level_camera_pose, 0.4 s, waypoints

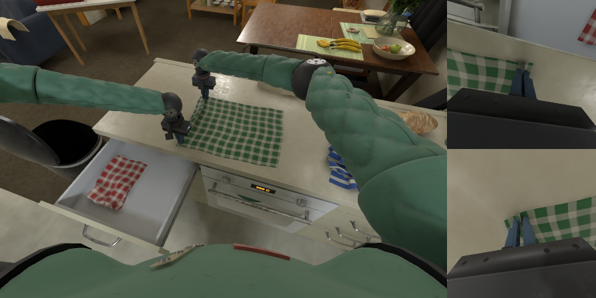R -97 655 799, 0 100 -1, 95 0 -30, 8. L -191 656 500, 0 100 0, -95 0 30, 3. Base. Head 0 55. Camera 1583, 0 82 57, 100 0 0
R476664450500600499595500470008 L452664375500600500405500530003 B500500500 E500500

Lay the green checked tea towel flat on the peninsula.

R475663450500600500595500470017 L451664375500600500405500530018
